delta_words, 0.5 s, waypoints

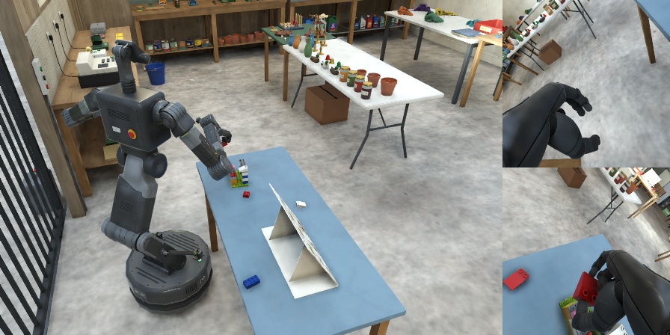R -189 1084 1835, 0 100 0, 66 0 75, 26, tips 17 20 107, 16 77 108, 6 45 63, -10 42 56, -22 42 51. L -677 1089 2099, 0 100 0, -82 0 -57, 41, tips 15 -19 124, 24 -74 125, 6 -75 125, -10 -40 66, -21 -39 60. Base. Camera 1260, -1 56 83, 100 3 0

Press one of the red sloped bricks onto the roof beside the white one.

R right 64 up 2 away 22 ccw 37 tipleft 1 close 15t501515496i502484494m500500500r500499501l501499500 L right 1 tipaway 0 open 1t500500500i500499500m500500500r500500498l500500500 B500500500
